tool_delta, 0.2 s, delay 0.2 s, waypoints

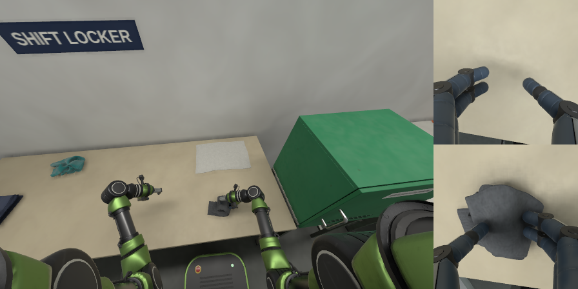R 57 898 319, -33 94 5, 93 34 -14, 45, tips 0 -32 145, 12 31 147, -12 31 146. L -354 779 327, -3 97 26, 95 -5 30, 45, tips 0 32 146, 12 -30 147, -12 -31 147. Base. Head -5 48. Camera 1732, 0 74 67, 100 0 0

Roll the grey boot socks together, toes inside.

R500501504515500500502t500500500i500501501m500502500 L501499501500499501501t500500500i500501500m500501500 B500500500 E501500
